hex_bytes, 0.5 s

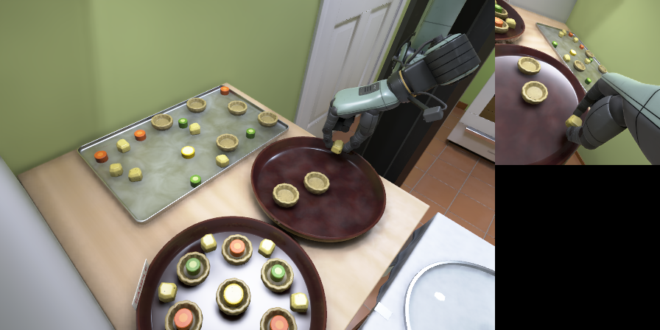R 245 448 525, -4 100 1, -96 -4 29, 10, tips 20 35 149, 21 76 150, 8 53 80, -14 50 72. Base. Camera 511, 5 71 70, 100 -7 0

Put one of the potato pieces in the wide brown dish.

8067E68EF8267FC802FFF800800800800800800800800800800800800800800800
